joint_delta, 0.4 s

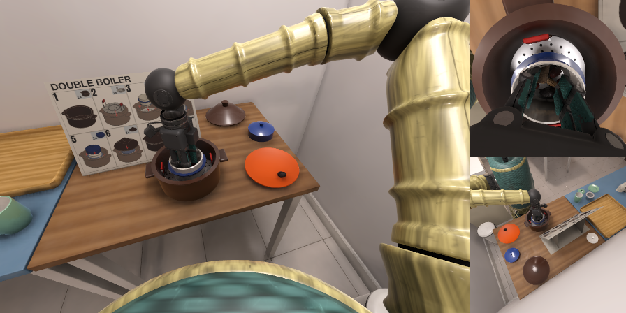R joints 122 15 77 117 -64 -74 17, 509 143 74, 0 0 -100, 98 -22 0, 37. Torso joints 411. Head -1 44. Camera 132 -1 464, 72 -1 -69, -1 -100 0

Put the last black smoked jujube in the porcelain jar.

R523512532482539462472517 T501
